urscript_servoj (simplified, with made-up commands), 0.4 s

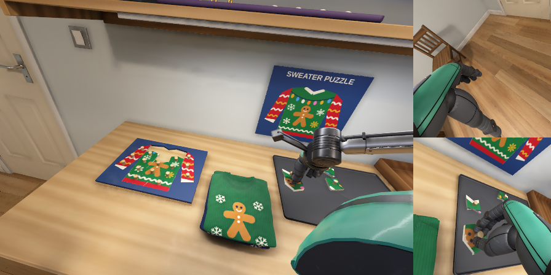R joints 48 131 -65 139 55 -60 107, 278 -522 109, 0 0 -100, 33 -94 0, 5, tips 15 36 125, 24 55 126, 7 56 125, -9 40 62, -21 40 56. L joints -16 35 65 132 54 -99 8, 300 520 166, 1 -1 -100, -91 -41 0, 96, tips 15 12 123, 21 -106 124, 4 -106 125, -13 -107 122, -28 -104 102. Torso joints 226. Base. Head -34 27. Camera 141 -51 495, 66 -50 -56, -55 -83 8
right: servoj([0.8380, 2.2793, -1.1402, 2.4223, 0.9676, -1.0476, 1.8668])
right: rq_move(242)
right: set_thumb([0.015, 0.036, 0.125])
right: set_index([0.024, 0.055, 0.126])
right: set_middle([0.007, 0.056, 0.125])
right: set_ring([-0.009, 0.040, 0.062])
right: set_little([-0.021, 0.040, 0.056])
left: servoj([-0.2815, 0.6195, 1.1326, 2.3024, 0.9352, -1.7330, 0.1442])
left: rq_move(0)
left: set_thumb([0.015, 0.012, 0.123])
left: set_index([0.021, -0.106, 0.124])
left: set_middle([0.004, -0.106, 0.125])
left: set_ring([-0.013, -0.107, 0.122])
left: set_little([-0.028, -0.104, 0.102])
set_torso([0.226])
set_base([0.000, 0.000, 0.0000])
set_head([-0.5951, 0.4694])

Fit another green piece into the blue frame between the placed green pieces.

right: servoj([0.7613, 1.9304, -0.8730, 2.3468, 0.9406, -1.2006, 1.6916])
right: rq_move(255)
right: set_thumb([0.015, 0.040, 0.124])
right: set_index([0.024, 0.053, 0.126])
right: set_middle([0.006, 0.054, 0.125])
right: set_ring([-0.010, 0.040, 0.062])
